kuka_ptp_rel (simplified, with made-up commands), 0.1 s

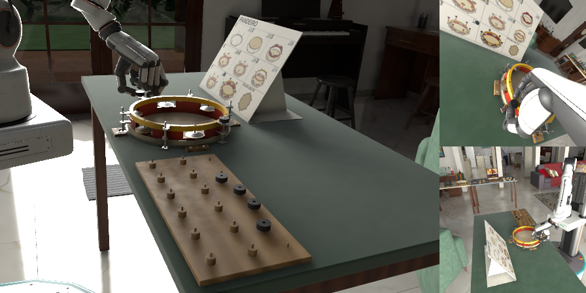R joints -35 15 129 -70 53 111, 493 148 55, -2 0 -100, 69 -72 -1, 14, tips 25 41 155, 24 91 156, 9 62 104, -14 58 90, -31 57 82. Torso joints 489. Base. Camera -146 -936 426, 61 69 -38, 76 -64 6

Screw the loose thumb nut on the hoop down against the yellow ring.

PTP_REL {A1 2.53, A2 -2.15, A3 3.10, A4 -6.62, A5 -8.15, A6 -0.32}
GRIP(13.4)
